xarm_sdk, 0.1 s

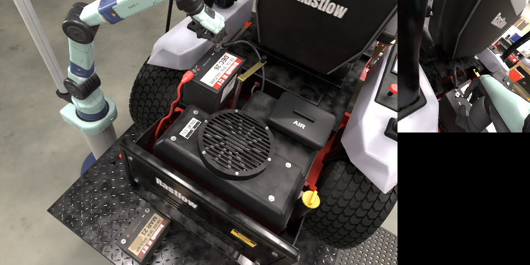R 527 201 1346, -4 9 -100, 87 49 1, 6, tips 18 31 107, 18 62 108, 7 43 74, -10 40 66, -22 39 59. Camera 859 -480 1929, -23 50 -83, 84 54 9
arm.set_servo_cartesian([526.5, 200.9, 1345.5, 179.3, -5.6, 119.2])
arm.set_gripper_position(56)
arm.move_thumb(18.0, 31.5, 106.6)
arm.move_index(17.8, 62.3, 107.9)
arm.move_middle(6.5, 43.4, 74.3)
arm.move_ring(-10.0, 40.0, 65.8)
arm.move_little(-21.5, 38.8, 59.1)

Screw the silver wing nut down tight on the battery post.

arm.set_servo_cartesian([506.6, 178.9, 1351.4, 179.5, -2.1, 129.7])
arm.set_gripper_position(55)
arm.move_thumb(18.1, 31.5, 106.6)
arm.move_index(17.6, 62.1, 107.7)
arm.move_middle(6.5, 43.5, 74.6)
arm.move_ring(-10.0, 39.8, 66.1)
arm.move_little(-21.2, 38.8, 59.0)
